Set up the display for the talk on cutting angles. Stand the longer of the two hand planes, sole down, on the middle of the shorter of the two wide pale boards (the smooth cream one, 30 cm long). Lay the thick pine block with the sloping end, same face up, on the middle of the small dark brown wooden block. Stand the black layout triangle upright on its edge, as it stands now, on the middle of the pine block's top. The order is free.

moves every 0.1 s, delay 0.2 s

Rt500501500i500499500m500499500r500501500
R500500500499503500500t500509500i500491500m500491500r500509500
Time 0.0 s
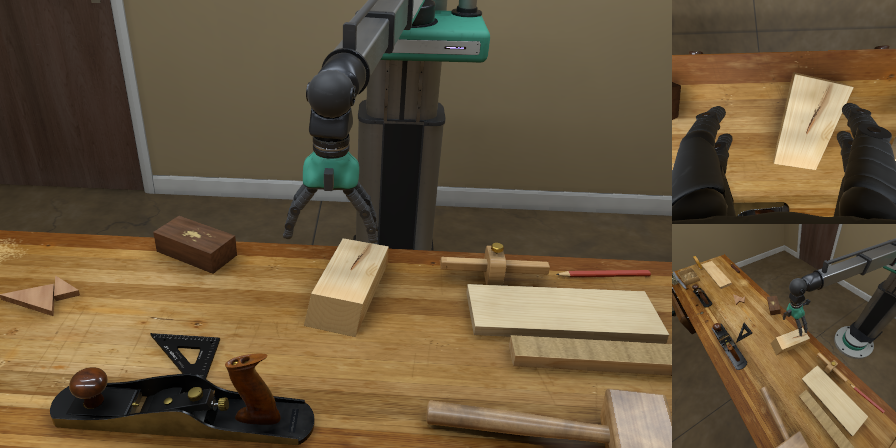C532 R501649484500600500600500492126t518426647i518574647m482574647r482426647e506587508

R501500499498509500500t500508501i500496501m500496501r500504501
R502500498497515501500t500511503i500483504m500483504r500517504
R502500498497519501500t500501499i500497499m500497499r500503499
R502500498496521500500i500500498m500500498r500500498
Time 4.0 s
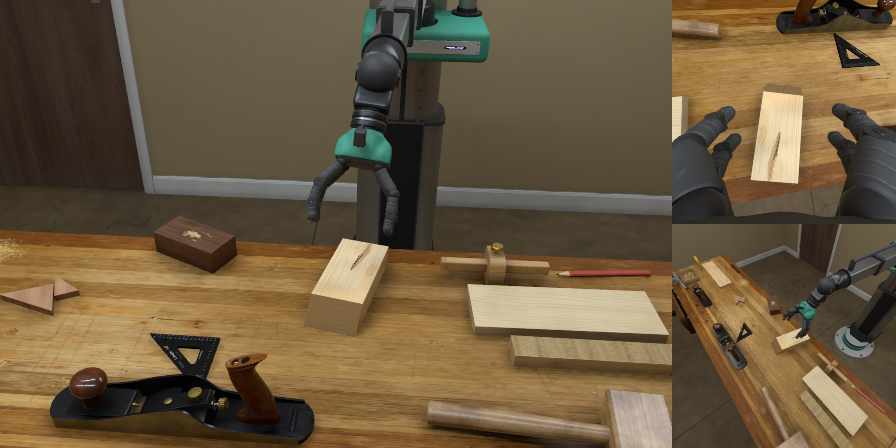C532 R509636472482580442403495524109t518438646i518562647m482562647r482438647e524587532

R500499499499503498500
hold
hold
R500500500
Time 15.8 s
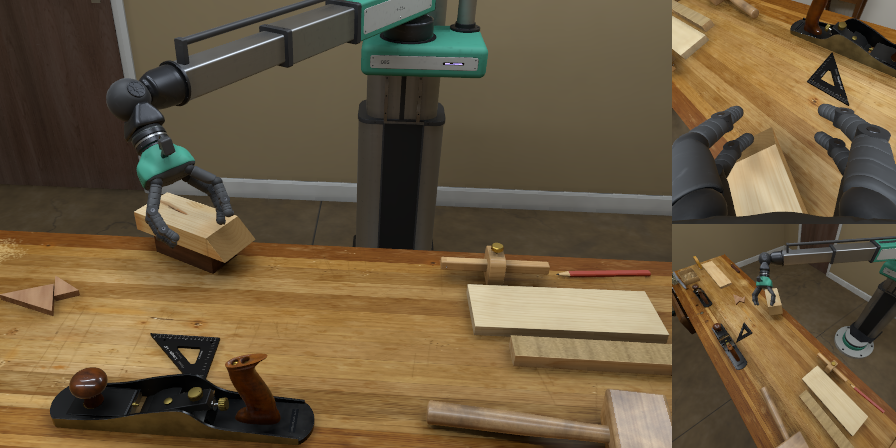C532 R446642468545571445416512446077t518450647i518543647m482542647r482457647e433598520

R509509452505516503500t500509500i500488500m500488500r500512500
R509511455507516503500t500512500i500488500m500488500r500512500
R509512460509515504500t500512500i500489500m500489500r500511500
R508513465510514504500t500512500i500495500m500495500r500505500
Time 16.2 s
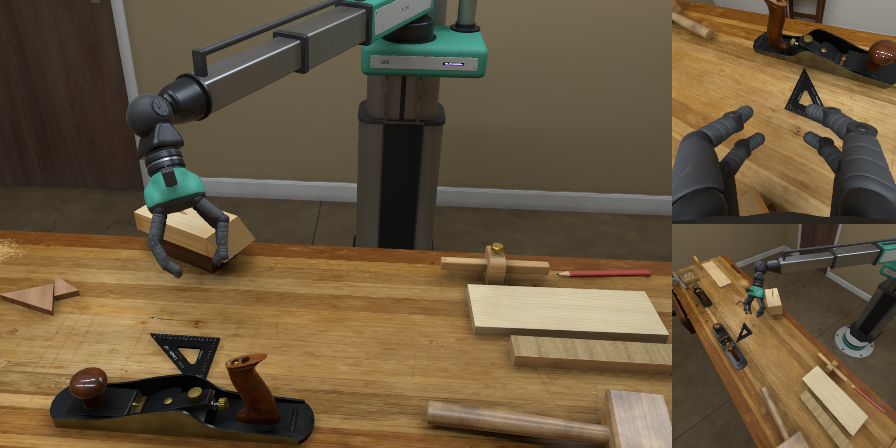C532 R449645449531575441407512466055t518460647i518530647m482530647r482470647e442599507

R507513470511514505500t500512500i500496500m500496500r500504500
R506513475511513506500t500502500i500495499m500495499r500505499
R506511480511512506500t500508497i500483494m500484494r500517494
R504510484510511505500t500502500i500499500m500499500r500501500
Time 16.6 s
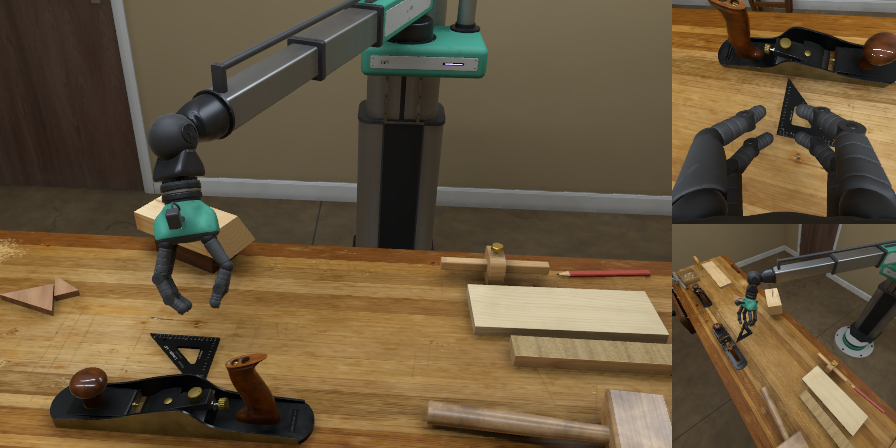C532 R452651432511586450401508492028t518476647i518521647m482520647r482480647e457598483

R503507489507508504500t500510498i500491497m500491497r500509497
R501504494504505503500t500500502i500508503m500508503r500492503
R501502498502502502500t500500501
R501501499501501501500
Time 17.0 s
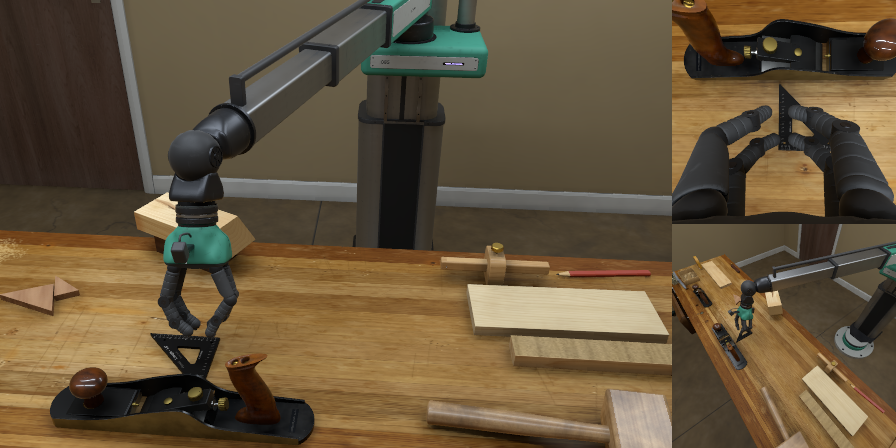C532 R453655426499592460400501507013t518483645i518512644m482511644r482489644e464599473

hold
R500500500
hold
R500505500e500505500
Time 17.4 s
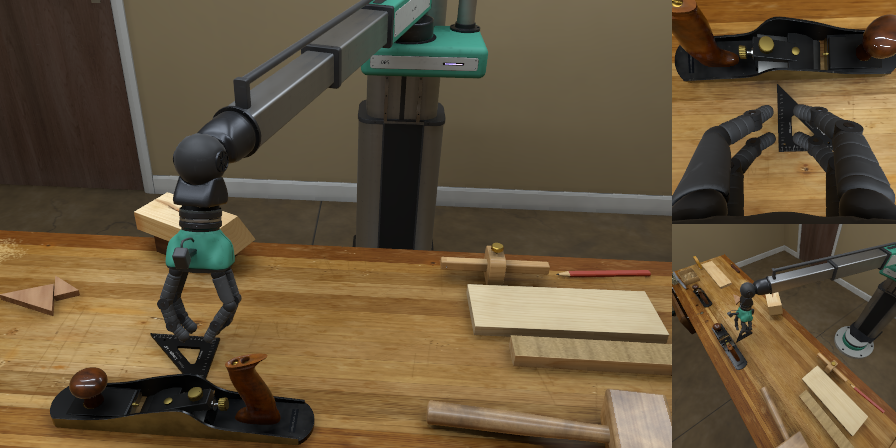C532 R453655425497592462400500509022t518481647i518519647m482518647r482481647e464599472

R500513500e500513500
R500521500e500519499
R500523500e500522499
R500519500e500519500
R500512500e500512500
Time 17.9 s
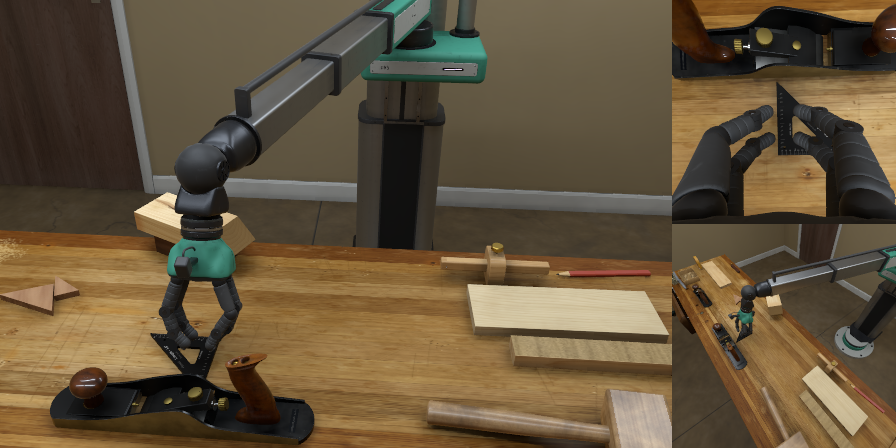C532 R453660425497592462400500509022t518481647i518519647m482519647r482481647e464604472

Re500504499
hold
hold
hold
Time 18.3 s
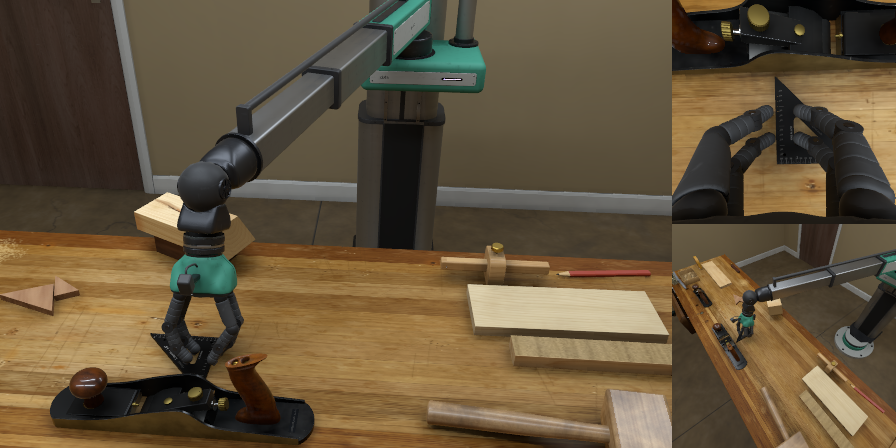C532 R453666425497592462400500509022t518481647i518519647m482519647r482481647e464609472

Rt500504500i500496500m500496500r500504500
Rt500505500i500495500m500495500r500505500
Rt500505500i500495500m500495500r500505500
Rt500505500i500494500m500495500r500505500
Rt500505500i500495500m500495500r500505500
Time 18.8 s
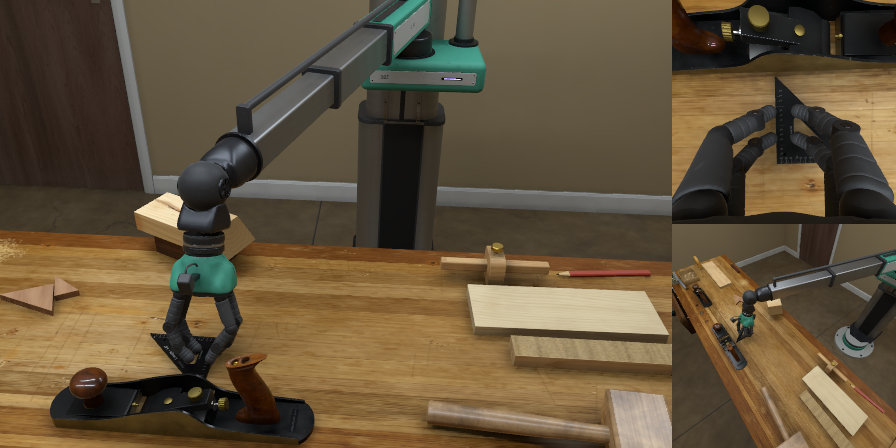C532 R453666425497592462400500508015t518485647i518515647m482515647r482485647e464609472

Rt500505500i500494500m500494500r500505500
Rt500505500i500494500m500497500r500503500
Rt500505500i500494500m500499499r500501499
R500501499t500501499i500498499m500495498r500505498
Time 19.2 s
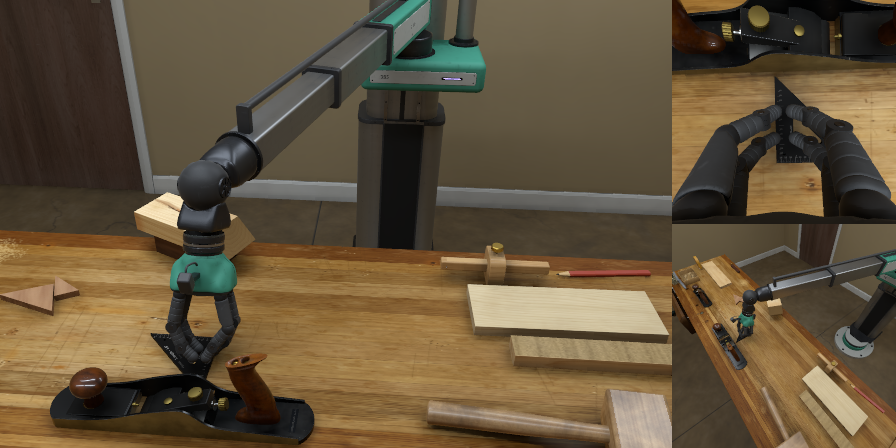C532 R453666426497592462400500508003t518491647i518509647m482513648r482487648e464609472

Rt500503498i500494496m500490496r500510496
Rt500502498i500496497m500491497r500508497
Rt500504498i500493497m500488496r500511496
Rt500502499i500497498m500492497r500508497
R500500500500499500500i500497499
R502500503500497500500
R504500508500494500500
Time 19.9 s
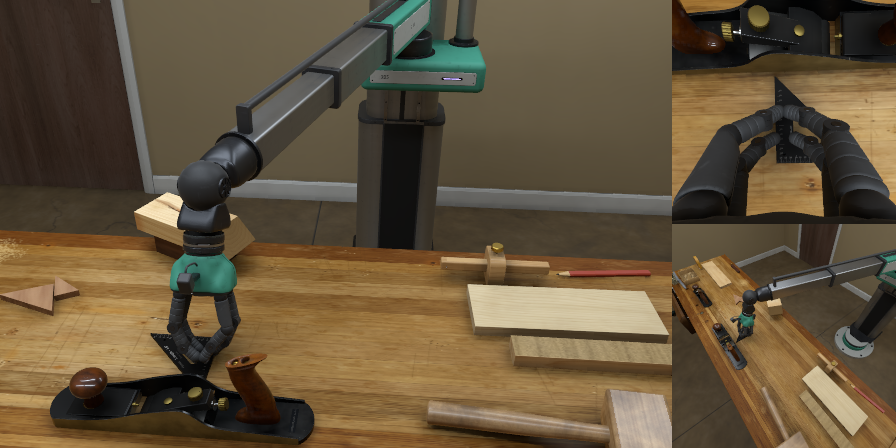C532 R453666426497592462400500508000t518493646i518506646m482513647r482487647e464609472

R507500514500491500500
R508500517500488500500
R509500519500487500500
R509500520500486499500
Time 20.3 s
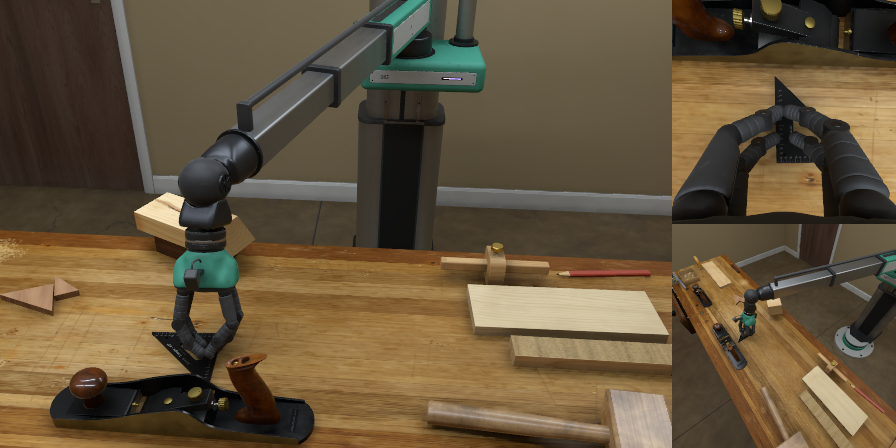C532 R455666429500592462400500500000t518493646i518506646m482513647r482487647e464609475

R509500520500486500500
R509500519500486500500
R509500519500486500500
R509500519500487500500
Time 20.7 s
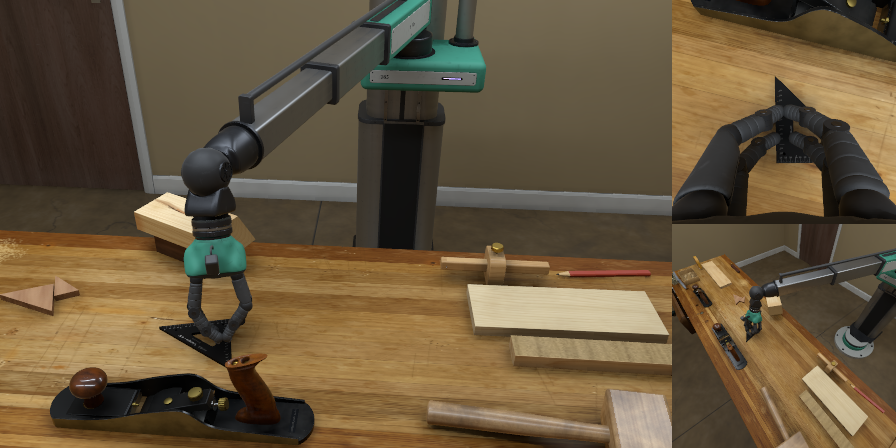C532 R459666437508592462402500479000t518493646i518506646m482513647r482487647e464609484

R509500519500487500500
R509500519501486500500
R509500519501486499500
R510500519500487499500
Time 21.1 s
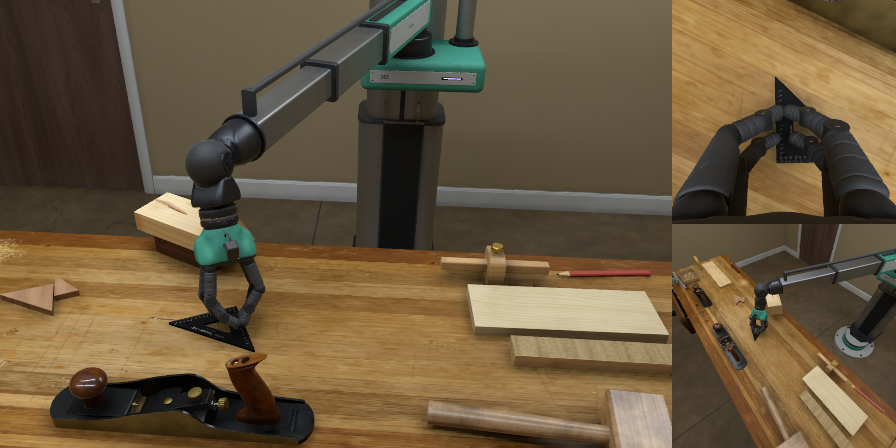C532 R464666446515592464409499459000t518493646i518506646m482513647r482487647e464609491

R510500519500487500500
R509501519500486500500
R509500519500486500500
R509500519500487500500
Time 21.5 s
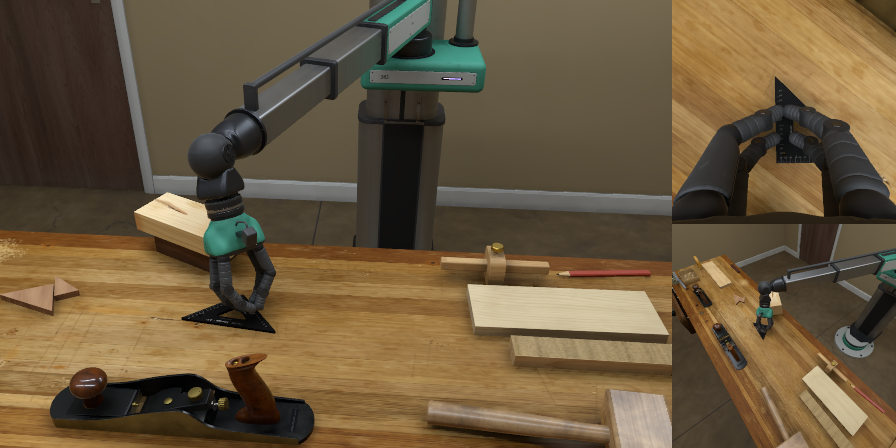C532 R469666456523592469421500439000t518493646i518506646m482513647r482487647e464609498

R509500519501486500500
R509500519500486500500
R509500519500487500500
R510500519501487500500
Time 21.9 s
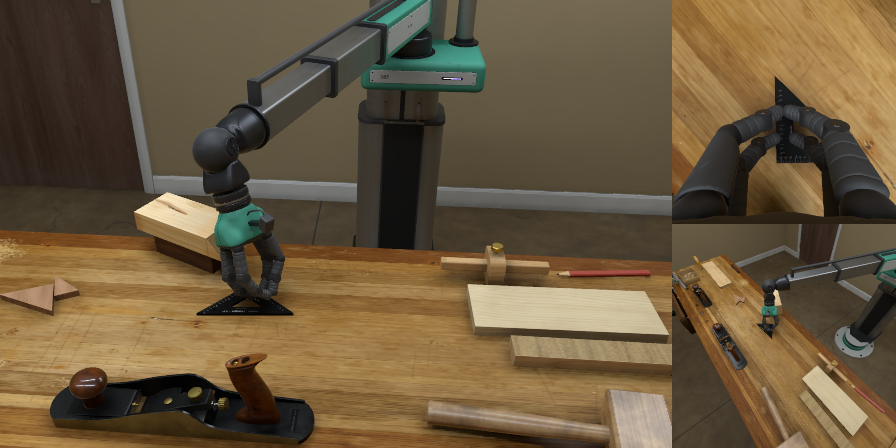C532 R473666464529592475435500424000t518493646i518506646m482513647r482487647e465609503

R509500518501486500500
R509500519500486500500
R510500519500487500500
R510500519500487500500
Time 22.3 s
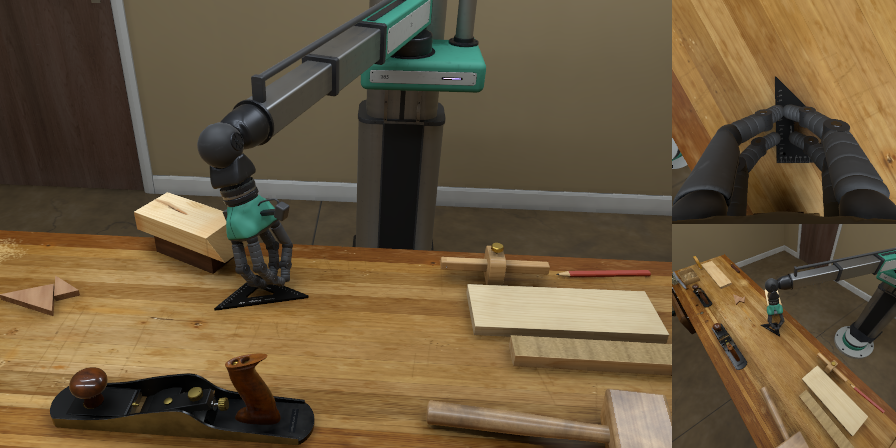C532 R477666473533592482453500412000t518493646i518506646m482514647r482488647e467609508

R509500519501486500500
R509500519501486500500
R510500518500486500500
R510500519500487499500
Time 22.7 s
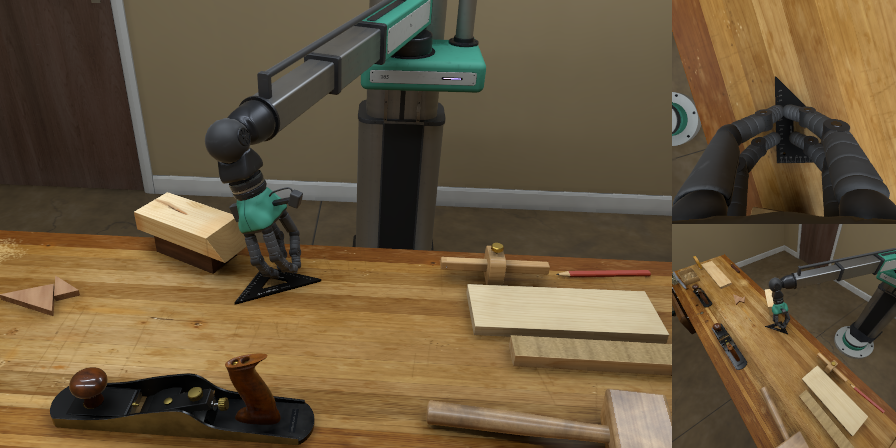C532 R481666481536592488469499405000t518493646i518506646m482514647r482488647e468609511

R510500519501487499500
R510500519501486500500
R510500518500486500500
R510500518500487500500
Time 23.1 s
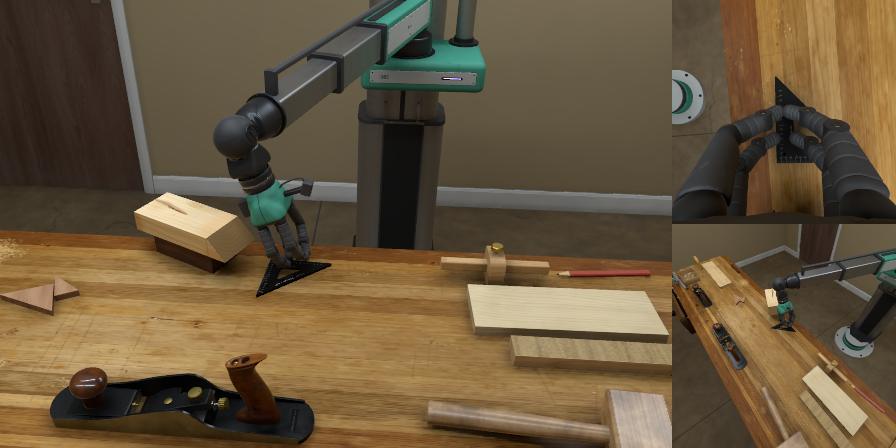C532 R485666490538592497492500400000t518493646i518506646m482514647r482488647e472609515

R510500519500486500500
R510500519501486500500
R510500519501486500500
R510500518500487500500
